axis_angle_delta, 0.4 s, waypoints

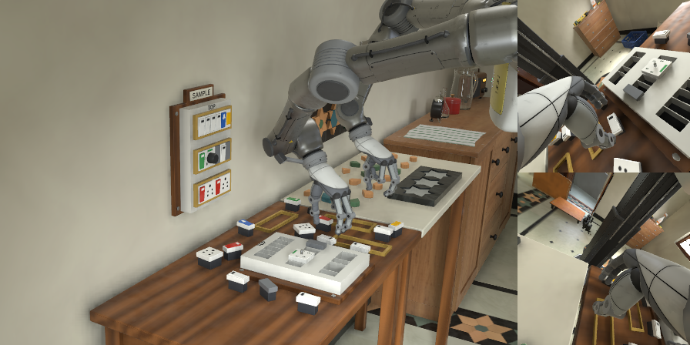R 374 -292 100, 0 0 -100, -86 50 0, 45, tips 14 20 134, 25 81 136, 7 81 135, -11 43 71. L 477 -49 72, 0 0 -100, 87 -50 0, 63, tips 12 -12 134, 25 -91 135, 6 -91 135, -11 -44 71. Camera 269 1413 647, 25 -92 -29, -96 -26 2

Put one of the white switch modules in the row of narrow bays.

right position: 0.0 0.0 0.0; rotation: 0.15 0.31 0.94 0.7; gripper: 4.5; thumb: 0.0 0.0 0.0; index: 0.0 0.0 0.0; middle: 0.0 0.0 0.0; ring: 0.0 0.0 0.0
left position: 0.0 0.0 -3.0; gripper: 4.9; thumb: 0.1 -0.6 0.0; index: 0.0 0.8 0.0; middle: 0.0 0.8 0.0; ring: 0.0 0.0 0.0
